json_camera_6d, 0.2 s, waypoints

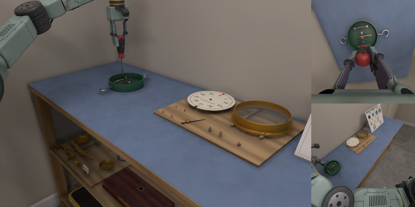R -157 -276 1161, 3 91 42, -84 25 -49, 31. Base. Camera 444, -3 -90 -42
{"arm": {"position": [-0.157, -0.276, 1.161], "rotation": [0.546, 0.342, -0.764, -0.837, 0.253, -0.485], "gripper": 0.031}, "base": [0.000, 0.000, 0.000]}

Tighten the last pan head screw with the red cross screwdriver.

{"arm": {"position": [-0.158, -0.274, 1.162], "rotation": [0.054, 0.420, -0.906, -0.998, 0.050, -0.037], "gripper": 0.022}, "base": [0.000, 0.000, 0.000]}
